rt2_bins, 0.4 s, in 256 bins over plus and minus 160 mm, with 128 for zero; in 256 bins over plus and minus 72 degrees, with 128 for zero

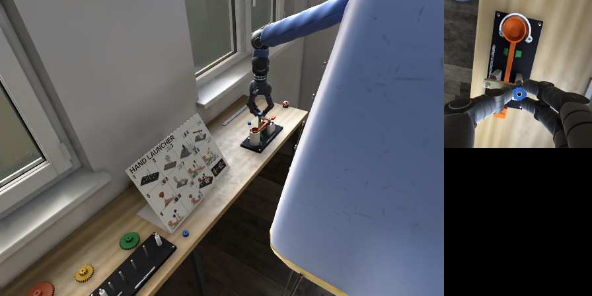R 662 -670 897, 0 0 -100, 99 14 0, 12, tips 0 -19 176, 15 16 177, -15 15 177. Base. Camera 8 454 1701, 50 -61 -62, -81 -58 -8

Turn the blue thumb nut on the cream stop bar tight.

0 128 129 128 128 128 56 255 128 126 129 128 130 129 128 130 129 128 128 128
